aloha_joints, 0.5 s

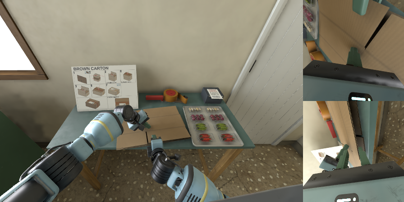R joints 24 16 -51 105 -31 -65 -29, 477 -81 39, 88 -1 -48, -48 -1 -88, 31. L joints 66 0 -58 45 70 -56 42, 583 -63 27, 16 -57 -80, -19 78 -60, 0. Torso joints 504. Base. Head -9 40. Camera 115 -12 618, 76 -11 -64, -15 -99 0
[1.148, -0.008, -1.017, 0.783, 1.216, -0.980, 0.741, 0.00, 0.411, 0.280, -0.891, 1.839, -0.549, -1.138, -0.505, 0.28, 0.504, 0.000, 0.000, 0.000, -0.149, 0.701]

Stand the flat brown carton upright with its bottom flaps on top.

[1.146, -0.017, -1.020, 0.760, 1.217, -0.980, 0.730, 0.00, 0.383, 0.295, -0.918, 1.802, -0.750, -1.037, -0.365, 0.27, 0.503, 0.000, 0.000, 0.000, -0.148, 0.701]
